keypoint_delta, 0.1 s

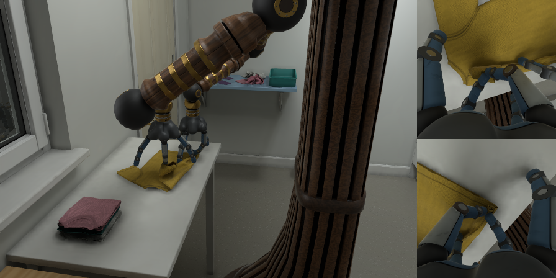R -72 693 1527, 0 100 0, 86 0 -52, 0, tips 0 -11 174, 116 0 177, 0 7 172, -116 0 177. L -180 648 1338, 0 100 0, -13 0 99, 0, tips 0 10 176, 116 0 177, -1 -4 172, -115 0 177. Base. Camera 1521, 0 38 92, 100 1 0

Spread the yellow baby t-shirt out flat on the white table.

R500500500t500515490i500500500m500480485r500500500 L514490495500501499500501499t500482487i500500500m500522483r500500500 B500500500
